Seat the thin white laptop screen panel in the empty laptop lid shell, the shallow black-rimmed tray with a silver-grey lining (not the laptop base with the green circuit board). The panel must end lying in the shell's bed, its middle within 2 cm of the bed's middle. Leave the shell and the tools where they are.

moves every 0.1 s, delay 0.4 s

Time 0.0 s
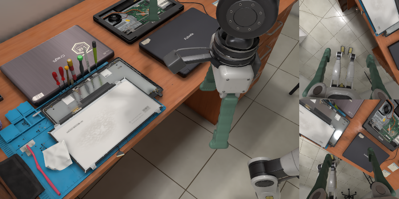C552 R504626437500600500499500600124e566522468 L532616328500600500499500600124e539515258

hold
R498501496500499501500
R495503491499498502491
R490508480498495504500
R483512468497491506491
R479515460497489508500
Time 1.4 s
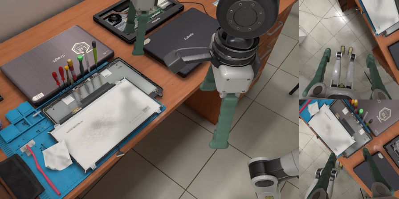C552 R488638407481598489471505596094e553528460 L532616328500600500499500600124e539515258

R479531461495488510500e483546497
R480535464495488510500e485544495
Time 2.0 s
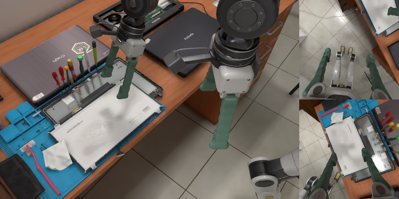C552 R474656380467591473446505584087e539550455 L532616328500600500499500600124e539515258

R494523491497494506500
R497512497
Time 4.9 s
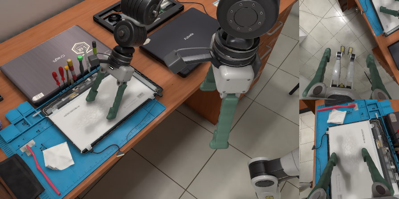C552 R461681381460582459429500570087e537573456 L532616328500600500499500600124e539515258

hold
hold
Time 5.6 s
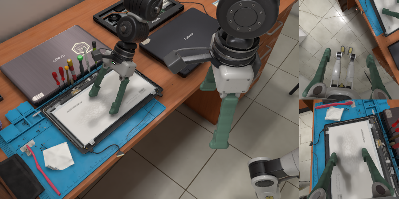C552 R463682386460582459429500570087e540573459 L532616328500600500499500600124e539515258

R508458491500500499512
R511460489e507477506
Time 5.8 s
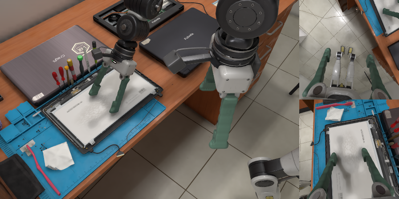C552 R463679386460582459429500570088e540571460 L532616328500600500499500600124e539515258

R513463488e506481503
R511473489
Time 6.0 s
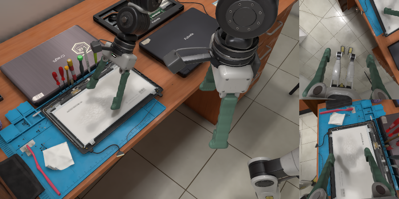C552 R464671386459582459429500570112e542567462 L532616328500600500499500600124e539515258

R507484492
R503494496500500500500
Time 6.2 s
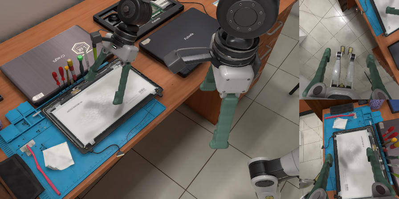C552 R465664384459582459429500570118e543561463 L532616328500600500499500600124e539515258

R500498499
hold
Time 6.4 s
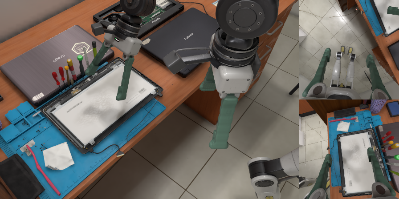C552 R468654381460582459429500570124e544557464 L532616328500600500499500600124e539516258

hold
hold
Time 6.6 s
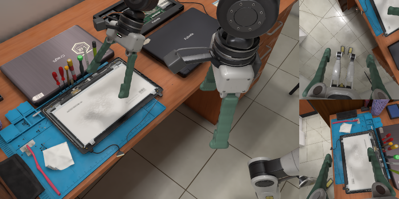C552 R470651380460582459429500570124e545554464 L532616328500600500499500600124e539515258

hold
hold
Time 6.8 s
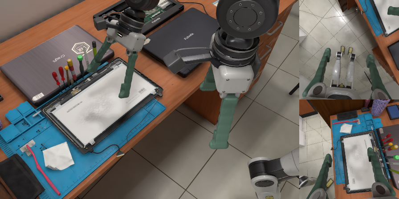C552 R470650379459582459429500570124e545554464 L532616328500600500499500600124e539515258

hold
hold
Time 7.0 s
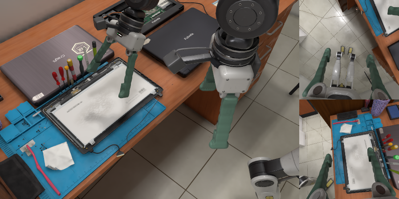C552 R470650379460582459429500570124e545554464 L532616328500600500499500600124e539515258

hold
hold
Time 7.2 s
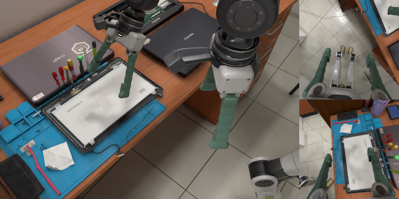C552 R470650379460582459429500570124e545554464 L532616328500600500499500600124e539515258

hold
hold
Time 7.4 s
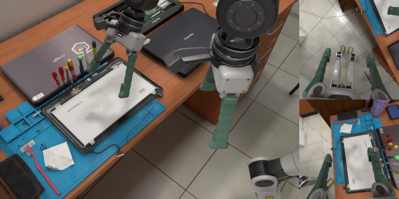C552 R470650379460582459429500570124e545554464 L532616328500600500499500600124e539515258

hold
hold
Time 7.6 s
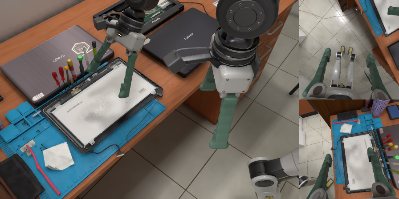C552 R470650379460582459429500570124e545554464 L532616328500600500499500600124e539515258

done
